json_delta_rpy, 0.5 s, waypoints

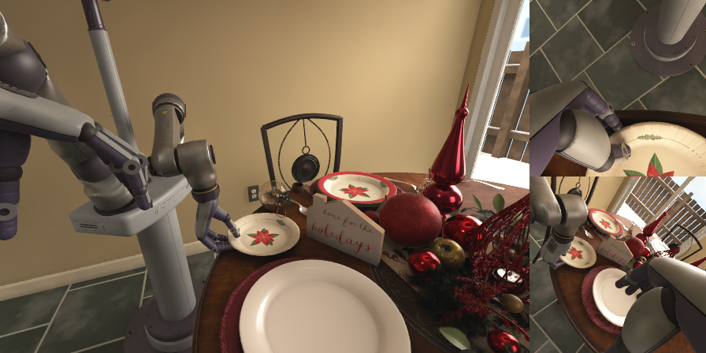R 397 -586 308, 0 -1 -100, 71 71 -1, 106, tips 16 -12 136, 28 115 137, 6 116 138, -18 116 134. L 439 -256 27, 58 32 -75, 65 36 66, 5, tips 17 -41 137, 23 -62 138, 5 -62 138, -13 -62 134. Camera 661 -787 439, -20 90 -39, 98 20 -6

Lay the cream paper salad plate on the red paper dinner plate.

{"right": {"position": {"x": 0.0, "y": -0.1, "z": 0.0}, "rotation": {"roll": -0.2, "pitch": 0.1, "yaw": -0.2}, "thumb": {"thumb_x": 0.0, "thumb_y": 0.1, "thumb_z": 0.0}}, "left": {"position": {"x": -0.5, "y": -0.2, "z": 0.1}, "grip": 0.00, "thumb": {"thumb_x": 0.4, "thumb_y": -8.8, "thumb_z": -2.3}, "index": {"index_x": -0.3, "index_y": 6.0, "index_z": -1.0}, "middle": {"middle_x": 0.0, "middle_y": 4.0, "middle_z": -0.7}, "ring": {"ring_x": 0.3, "ring_y": 6.9, "ring_z": 0.1}}}
